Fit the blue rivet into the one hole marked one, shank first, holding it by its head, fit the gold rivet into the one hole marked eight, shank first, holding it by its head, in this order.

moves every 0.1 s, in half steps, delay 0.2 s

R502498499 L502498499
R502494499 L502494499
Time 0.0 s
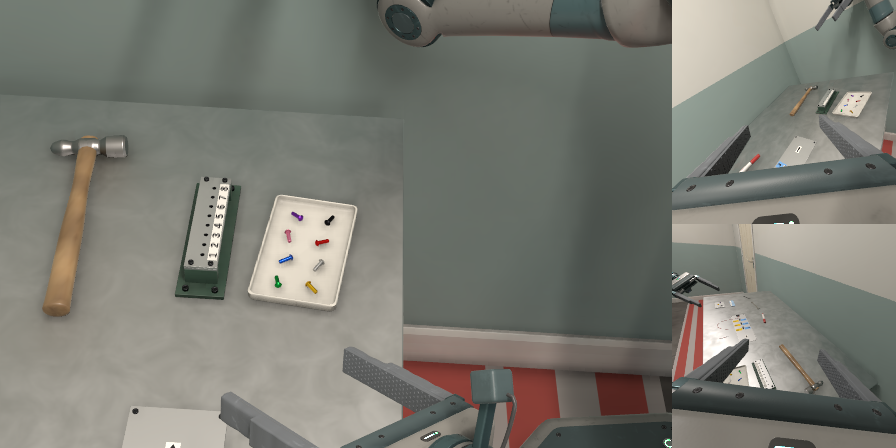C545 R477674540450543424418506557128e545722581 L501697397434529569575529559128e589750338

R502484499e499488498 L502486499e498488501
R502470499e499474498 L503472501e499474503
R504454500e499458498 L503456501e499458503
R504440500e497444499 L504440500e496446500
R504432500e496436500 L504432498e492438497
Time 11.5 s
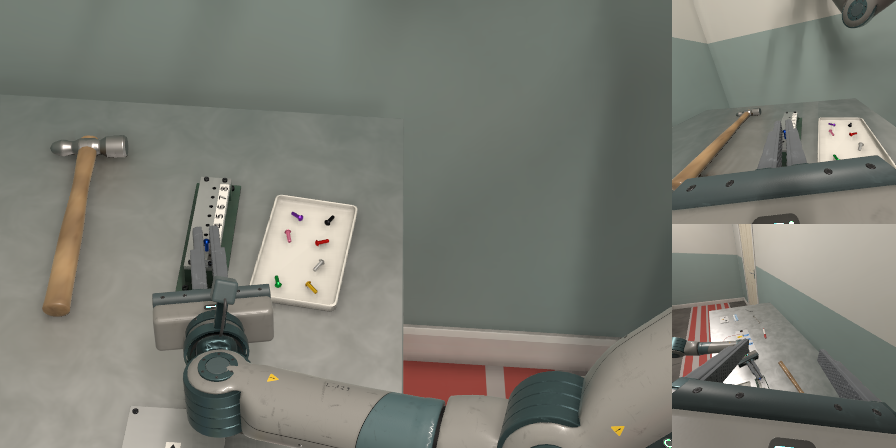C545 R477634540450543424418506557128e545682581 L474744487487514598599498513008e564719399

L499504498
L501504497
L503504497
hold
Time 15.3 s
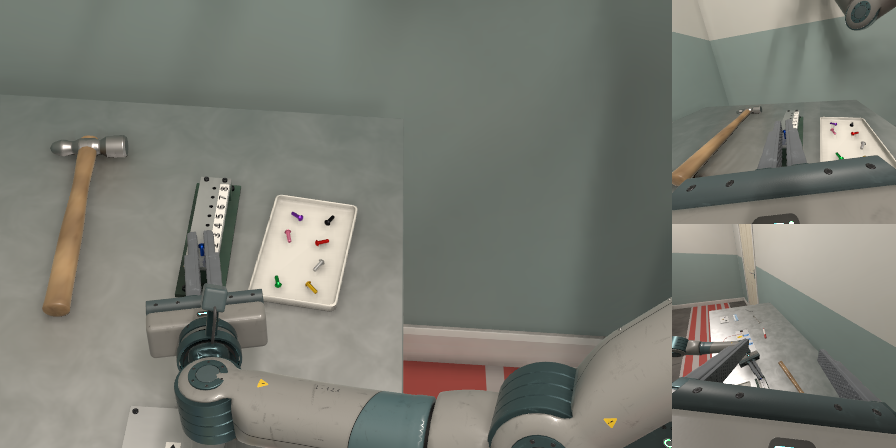C545 R477634540450543424418506557128e545682581 L473746487488513598599496513008e563718400

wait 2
L502500499
L502502499
L502508499
L504510498
L504510498
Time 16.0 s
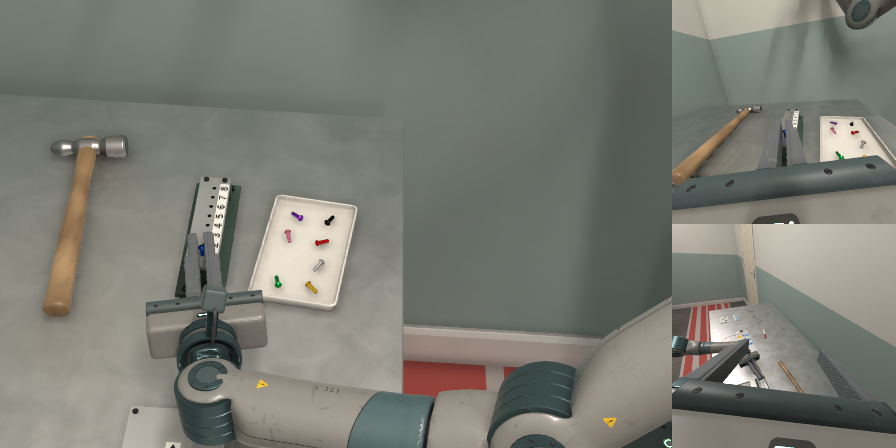C545 R477634540450543424418506557128e545682581 L473747487488513598599496513008e562718400

L502512499500500500506
L502504499500500500500
hold
hold
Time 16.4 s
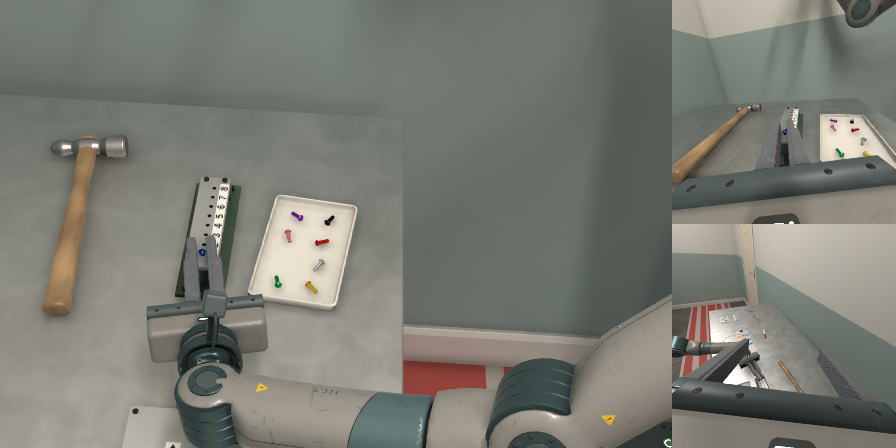C545 R477635540450543424418506557128e545682581 L473748487488513598599496513013e562718401

L503494497
L504492498
L511492500
L520494502
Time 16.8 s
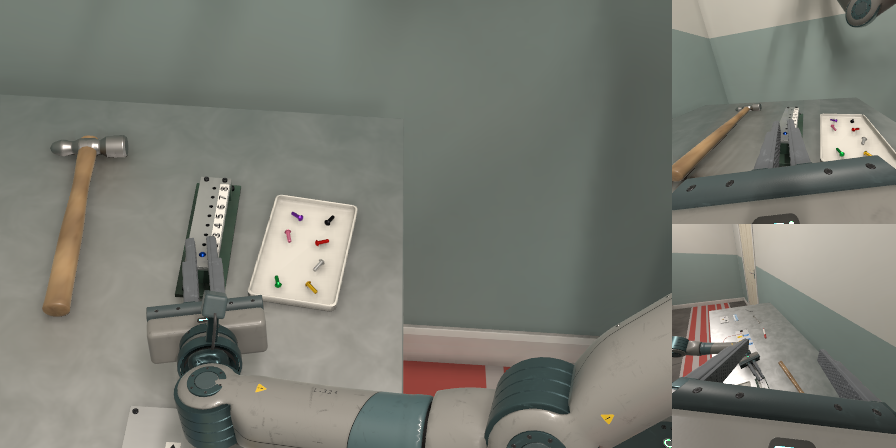C545 R477635540450543424418506557128e545682581 L473748487488513598599496513014e562718401

L522496501
L518498501
L511500500
L506504499
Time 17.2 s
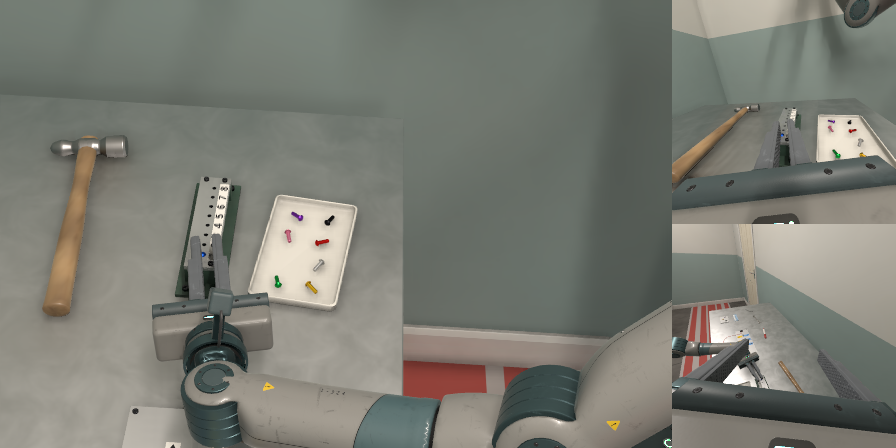C545 R477634540450543424418506557128e545682581 L476748487488514598599496513014e565720400

hold
hold
hold
L504494498492500497500
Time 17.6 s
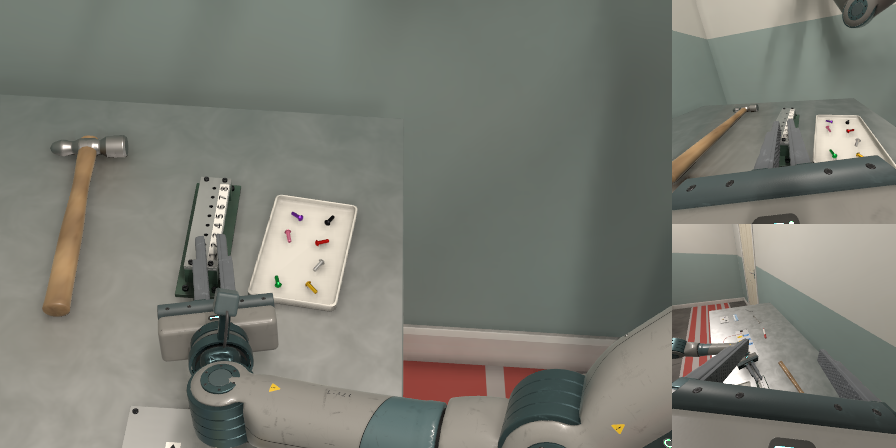C545 R477634540450543424418506557128e545682581 L476748487488513598599496513014e565720400

L506484499486500493510
L512472497476498489500
L518462497465496484500
L527464493460496482500e493486442
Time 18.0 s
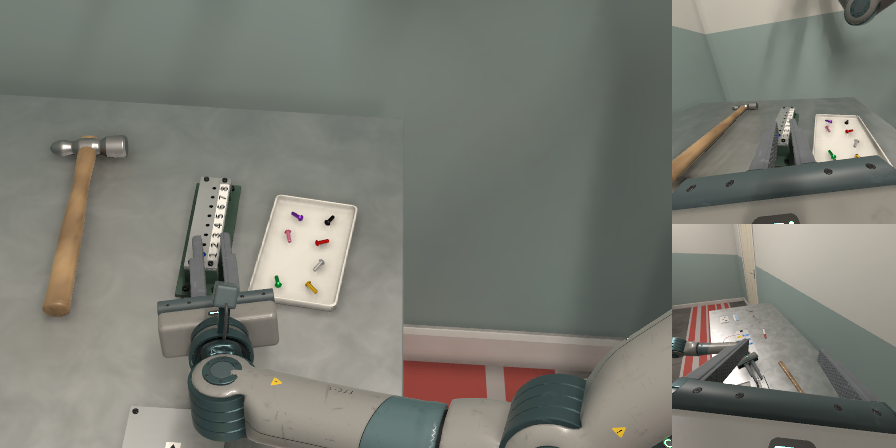C545 R477635540450543424418506557128e545682581 L477747487488520597599494513024e566721397

L535468491456494479500e486480447
L542480491455494480500
L544486492455494480500
L545494489455492480500
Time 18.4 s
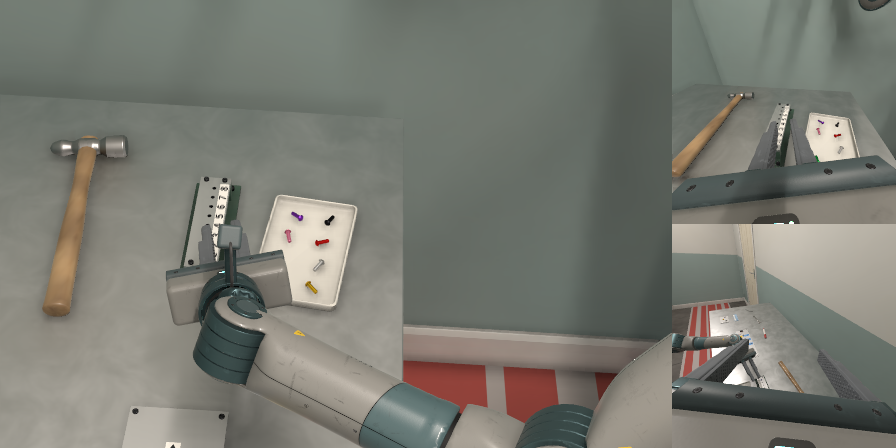C545 R477634540450543424418506557128e545682581 L481742487489543589597487519024e565718387

L548498490455492480500
L545502489454490483500
L546506491454490483500
L545510489454488483500
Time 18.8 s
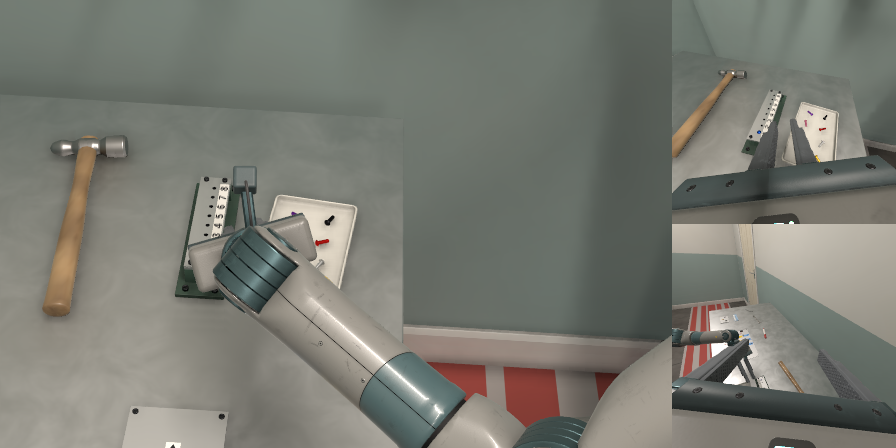C545 R477635540450543424418506557128e545682581 L489742485491566575595483527024e561714383

L545514489454488483500
L544516490452488486500
L542518491452488486500e464474548
L540520492452486486500
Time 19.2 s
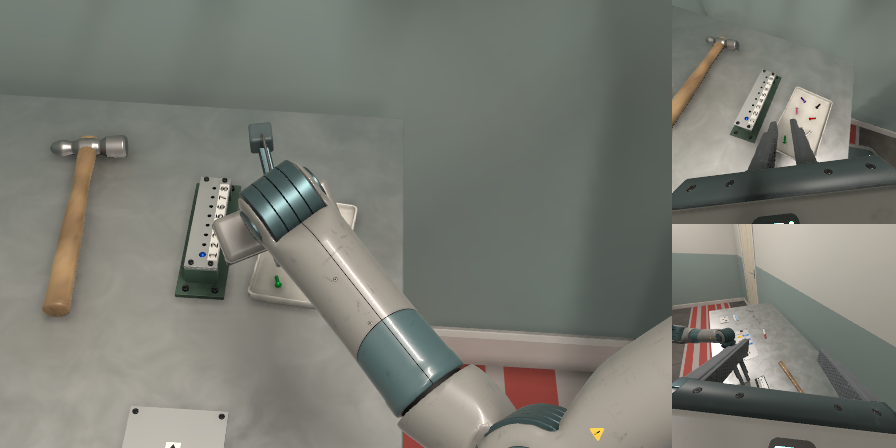C545 R477635540450543424418506557128e545682581 L496744484493583555591482538024e555709385

L537522491453486487500
L535526491451486488500
L534528492452486490500
L528530494450486491500
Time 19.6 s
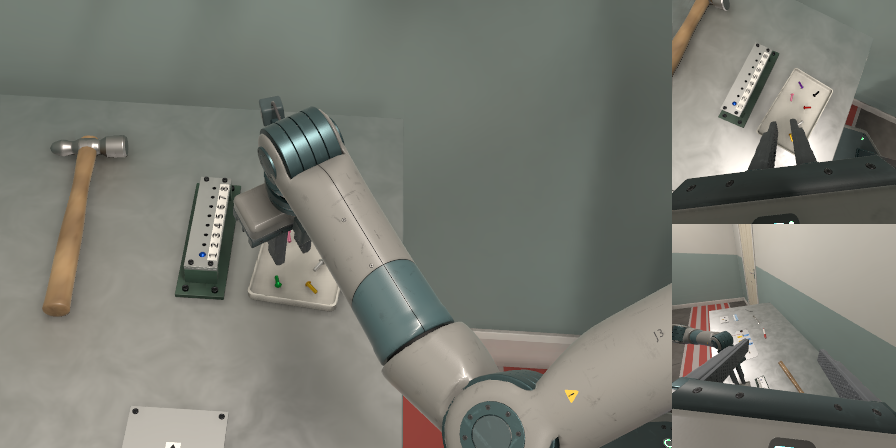C545 R477635540450543424418506557128e545682581 L501748483497595531586487549024e550705394

L521528493453486492500e463454570
L513522494461488495500e464450559
L507514495472490497500e468454542
L503506497484494498500
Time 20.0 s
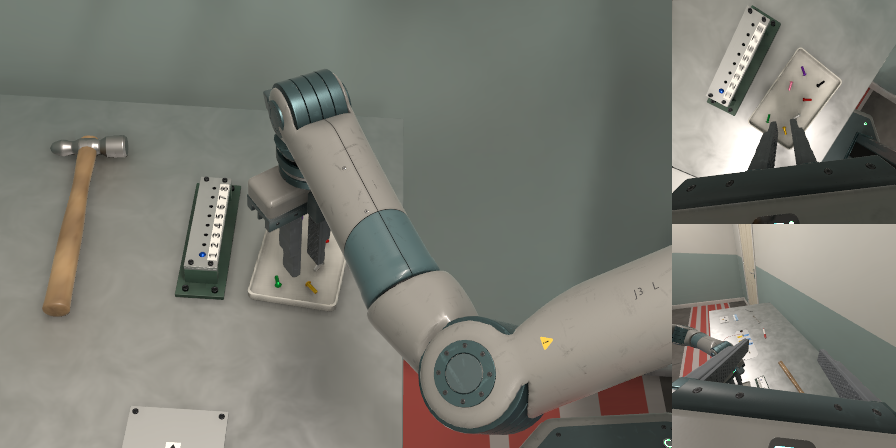C545 R477635540450543424418506557128e545682581 L505753483500600506582496557024e545700405

L503502497
hold
hold
hold
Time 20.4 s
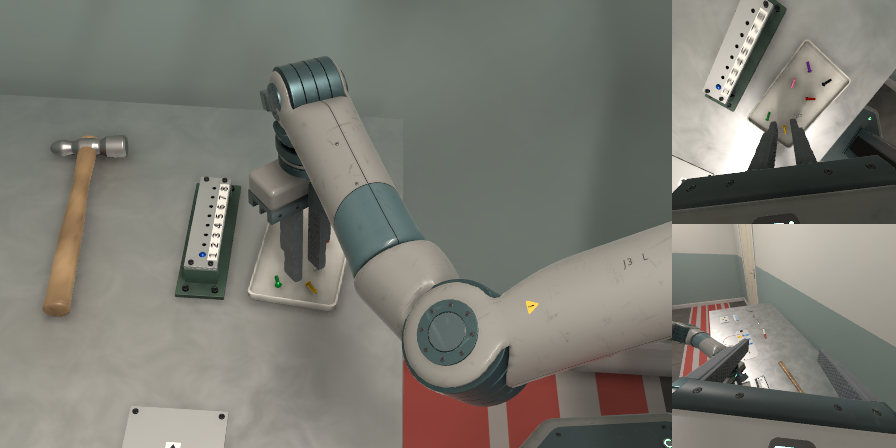C545 R477634540450543424418506557128e545682581 L505754482501600499580500560024e543696407

L502506499500502500497
L502516499
L501526497
L501528497500500500497
L502522499
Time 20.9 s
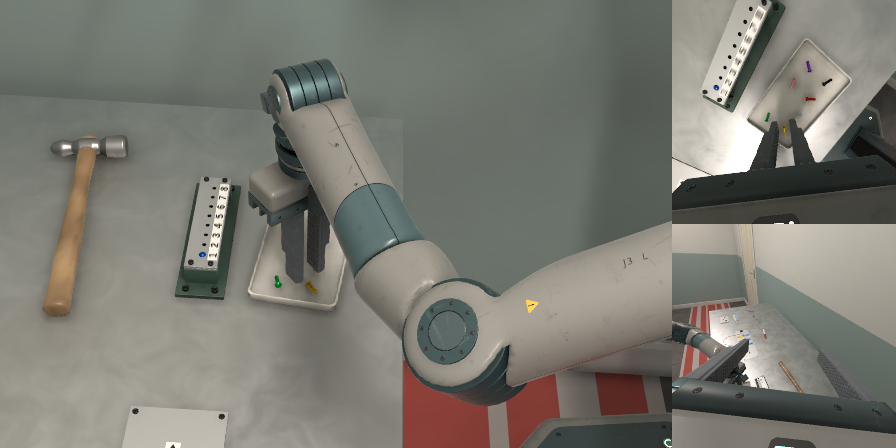C545 R477635540450543424418506557128e545682581 L505756482501600498581500559021e543697408

L502514499501500502497
hold
hold
hold
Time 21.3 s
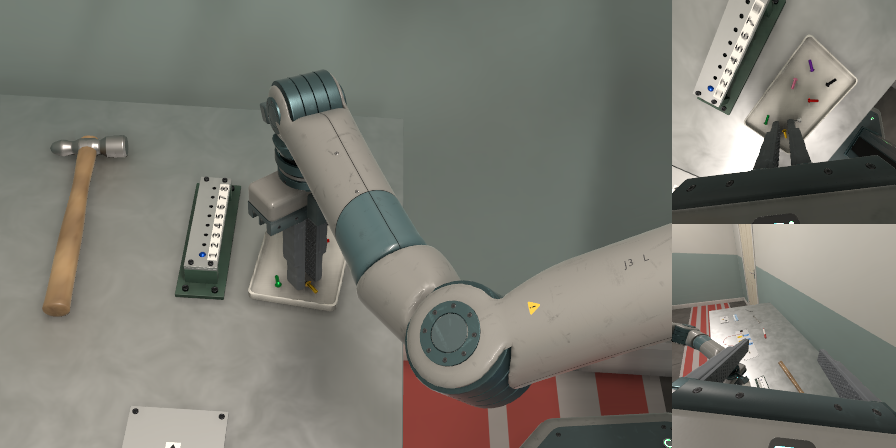C545 R477634540450543424418506557128e545682581 L505760482501600499581500559015e544698408

L501498497500500500497
L502498499500500500496
L502498499500500500497
hold
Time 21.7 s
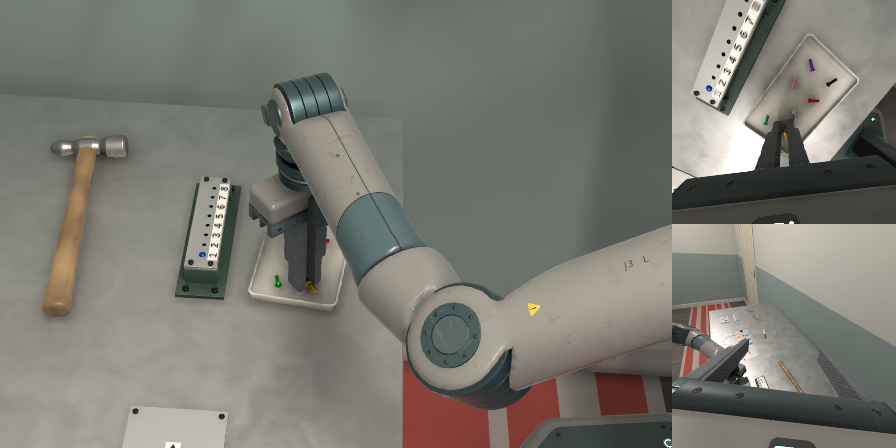C545 R477635540450543424418506557128e545682581 L505760482501600499581500559011e544698408

hold
hold
L502486499503500503497
L500472500509500507500
L495456504518500512500
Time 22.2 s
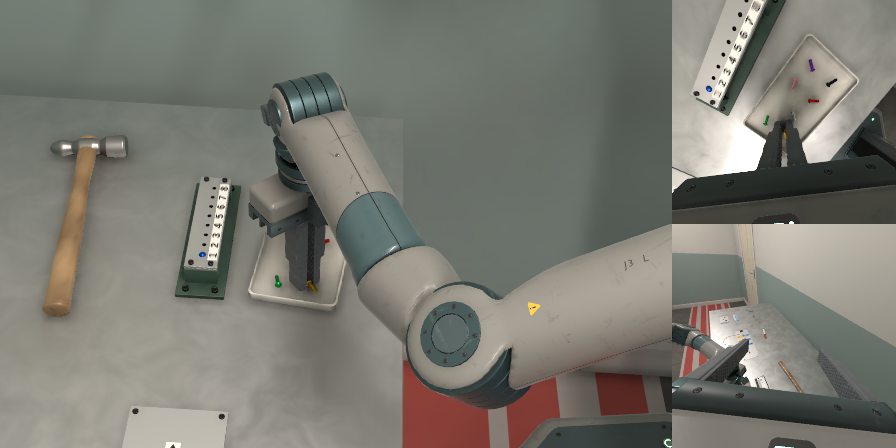C545 R477635540450543424418506557128e545682581 L505759482501600499581500559008e544698408

L489446511528500514500
L484444520533500516500
L481446526537502515500
L477452532539502514500
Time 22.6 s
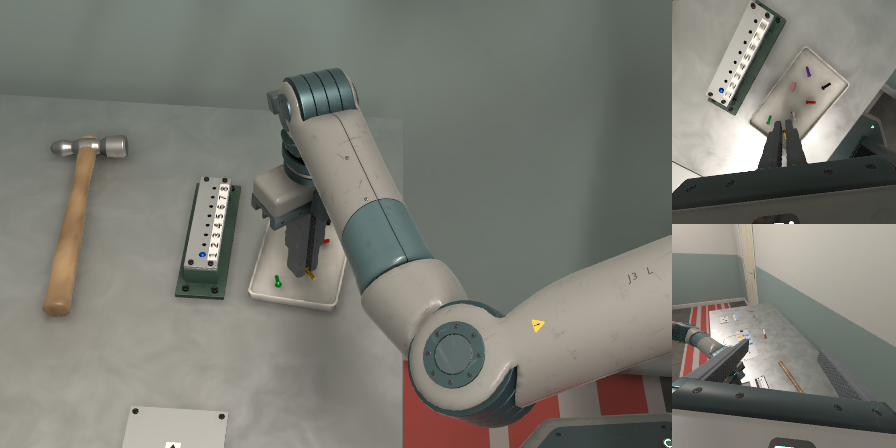C545 R477634540450543424418506557128e545682581 L503752484493599511581499559008e544698401

L474456535540504513500
L471462539540504511500
L468466538540506511500
L467472540541506511500
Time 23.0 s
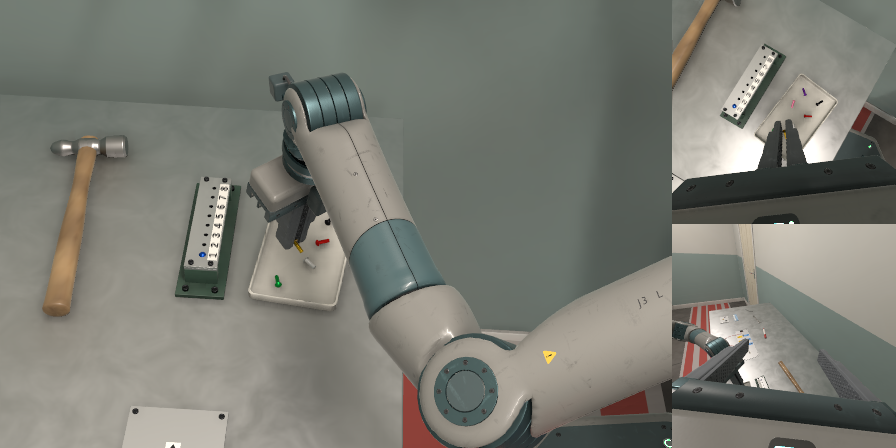C545 R477635540450543424418506557128e545682581 L499745490487594532582492557008e546701394

L469476539541508511500
L467478540540508513500
L467482540539508516500
L467484540538506517500e530536500
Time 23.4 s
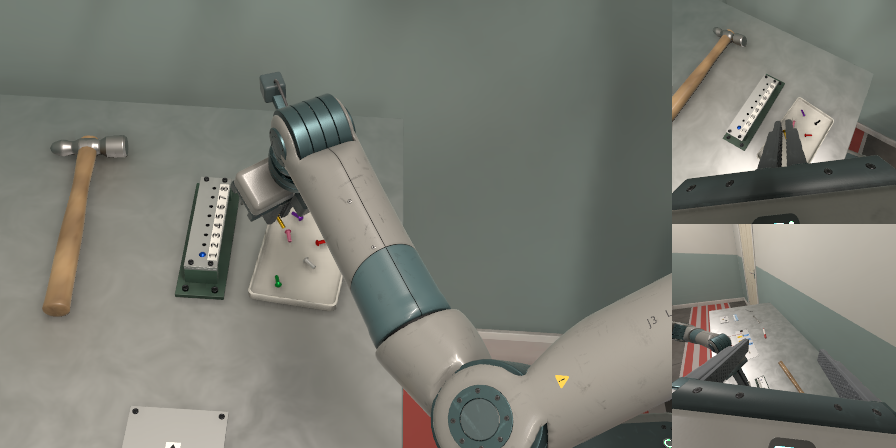C545 R477635540450543424418506557128e545682581 L494741496483584552585485551008e550704391

L467486540538506518500
L469488539537504521500
L469490539537500525500
L468494538536496528500
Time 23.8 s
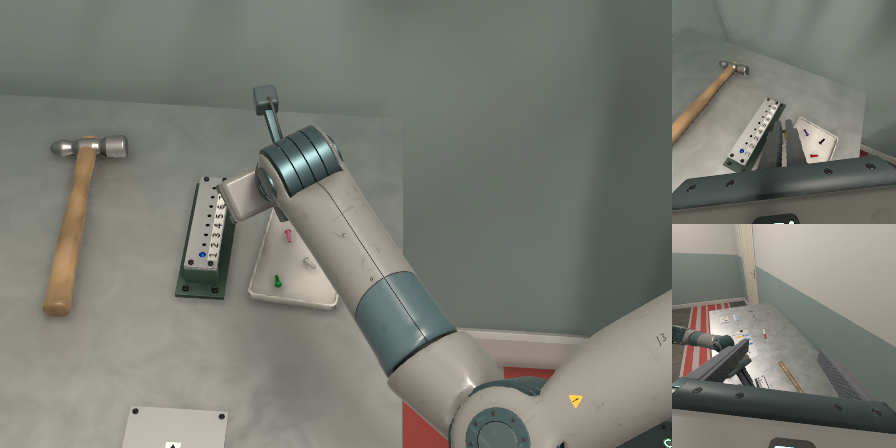C545 R477635540450543424418506557128e545682581 L488739503479569569588483544008e554710391

L468498538534494529500
L468500538532490530500
L470502537531488532500
L471508534531482532500
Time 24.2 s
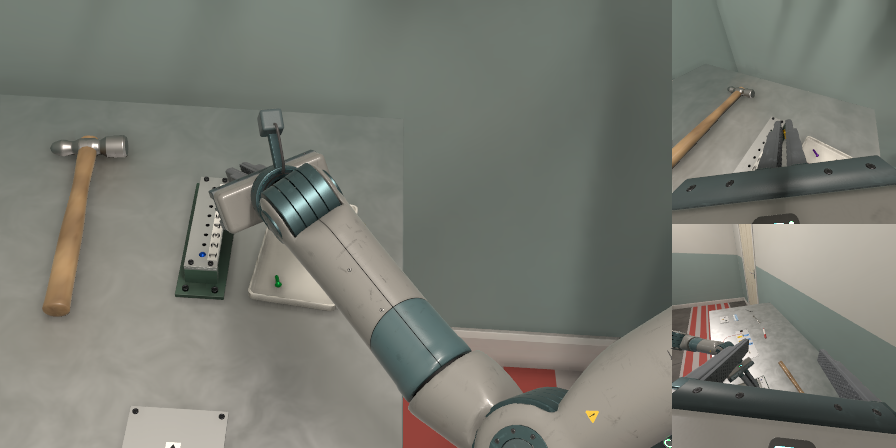C545 R477634540450543424418506557128e545682581 L483739510468551580589489543008e561716393

L473512533531480532500
L479516527531476532500
L482518519529474531500
L491518510524476525500
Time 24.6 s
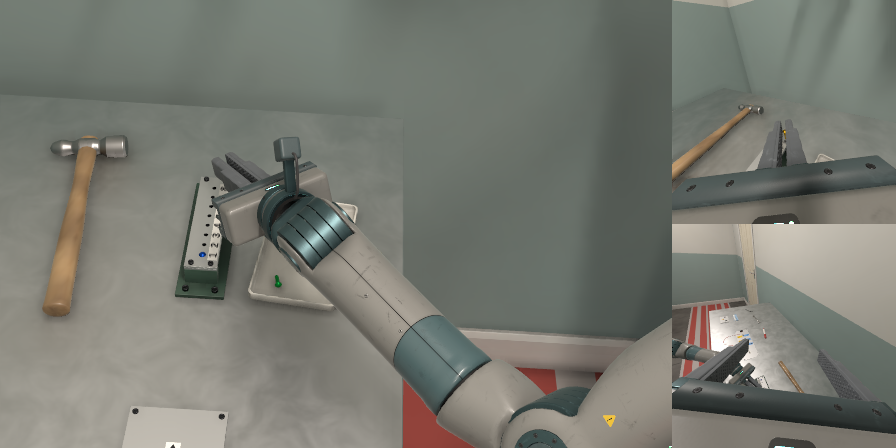C545 R477634540450543424418506557128e545682581 L478741516453530583586496551008e569723399

L495514504517482519500
L501508502511488511500
hold
hold
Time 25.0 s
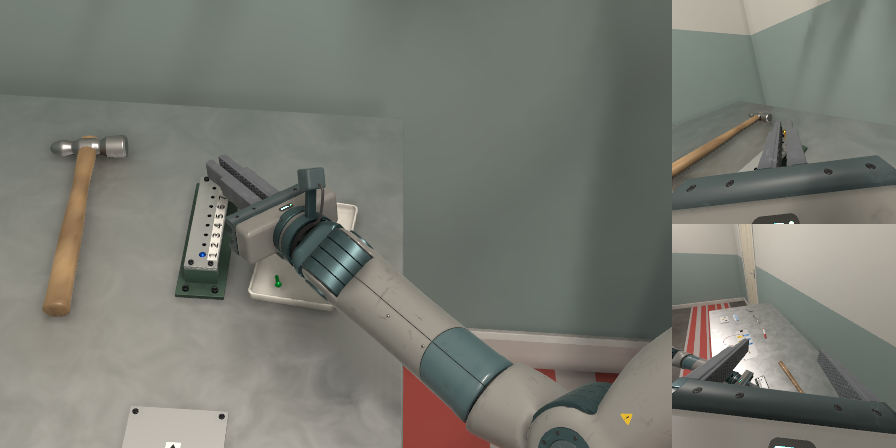C545 R477634540450543424418506557128e545682581 L476744517441515579580500560008e576728403

hold
hold
L495500493497500503500
L492504491495500504500
L492504491495500504500
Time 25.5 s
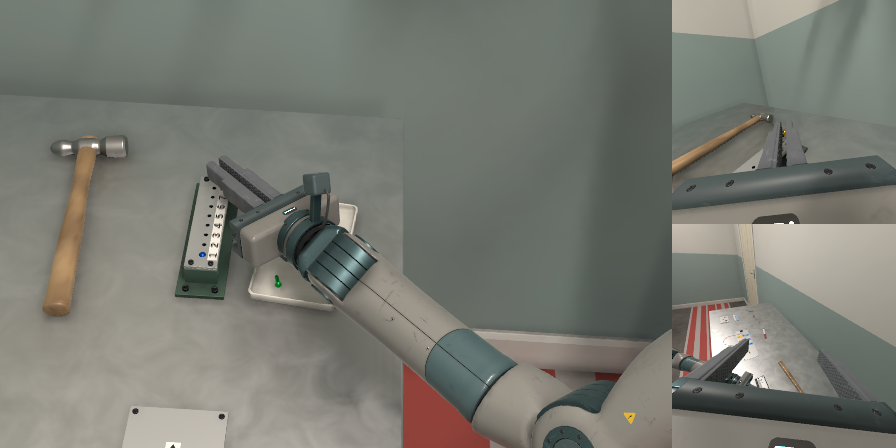C545 R477635540450543424418506557128e545682581 L476744517440514579580500561008e577728404

L496504495
L501506497
L502506499
hold
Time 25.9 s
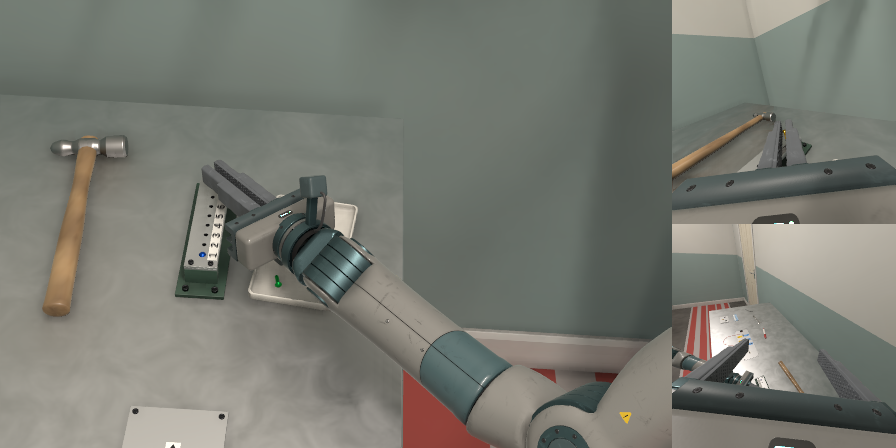C545 R477635540450543424418506557128e545682581 L474745516440514579580503561008e575727403

hold
hold
hold
L504498500
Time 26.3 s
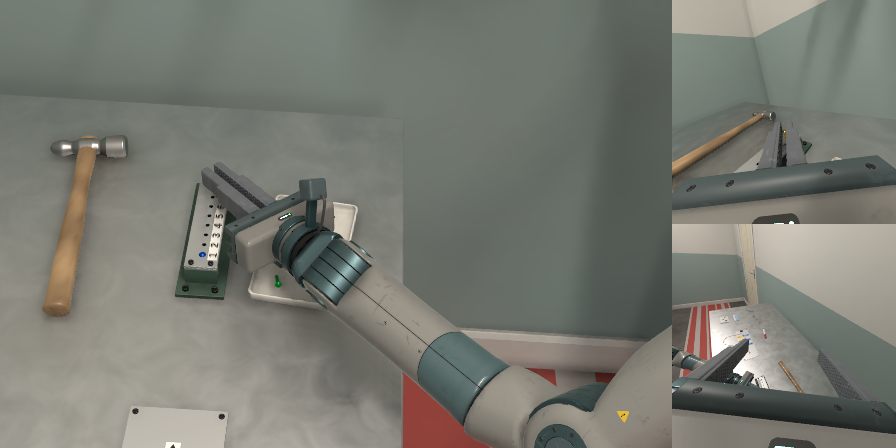C545 R477634540450543424418506557128e545682581 L474746516440514578580503561008e574727402

L504498498
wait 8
L504498498
L504500498
L504502498
L504506498
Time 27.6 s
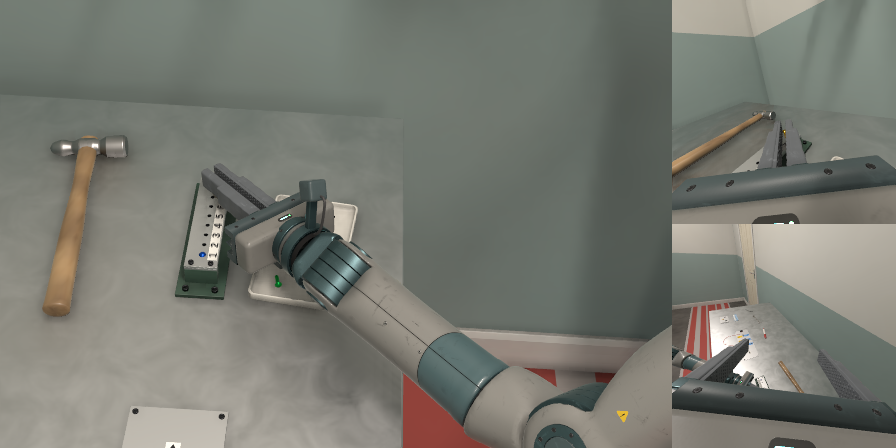C545 R477635540450543424418506557128e545682581 L474747516440514578579503561008e574727402

hold
L504506498500500500506
hold
hold
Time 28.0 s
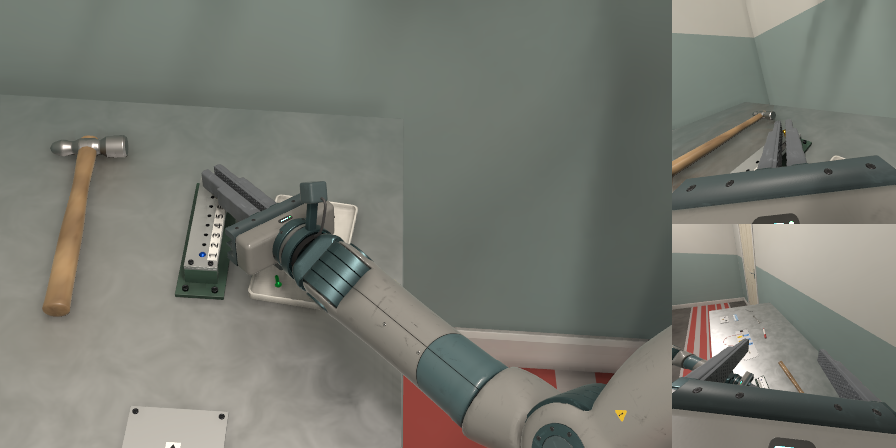C545 R477634540450543424418506557128e545682581 L475748516440514578579503561014e574726402

hold
hold
L504494498
L501494497
L496494495
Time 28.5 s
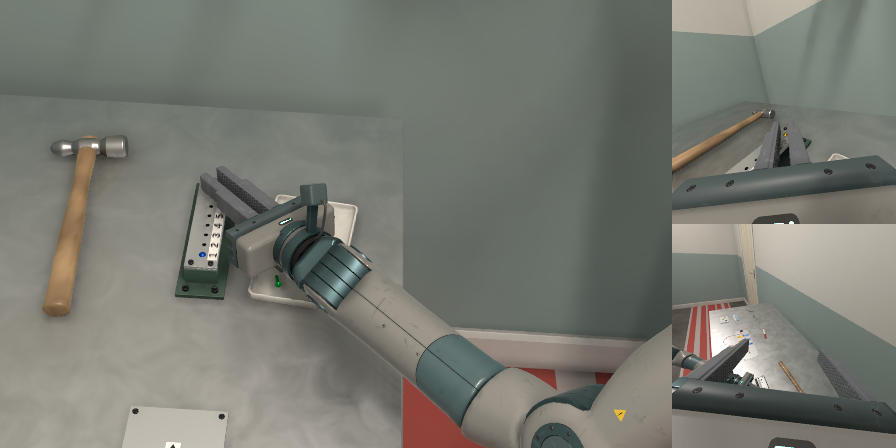C545 R477634540450543424418506557128e545682581 L475748516440514578579503561014e574726402

L489494489
L488496488
L491500489
L494502492
